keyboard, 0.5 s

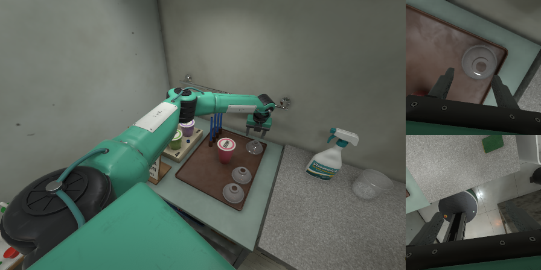R 514 242 49, 0 100 0, 77 0 -64, 110. L 274 579 639, 5 99 16, 96 0 -30, 66. Base. Head 40 42. Camera 691, 0 67 74, 100 0 0

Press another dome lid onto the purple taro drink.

L> d14 f18 s3 e2
